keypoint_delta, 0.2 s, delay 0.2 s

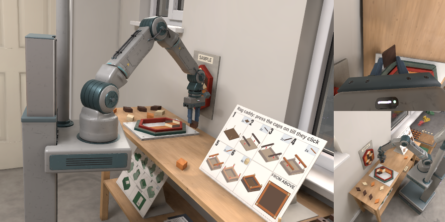R 177 497 1641, 4 100 -5, -75 0 -66, 38. Base. Camera 585, 2 27 96, 100 -9 0

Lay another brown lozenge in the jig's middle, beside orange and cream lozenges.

R435500523497500480494500516 B500500500
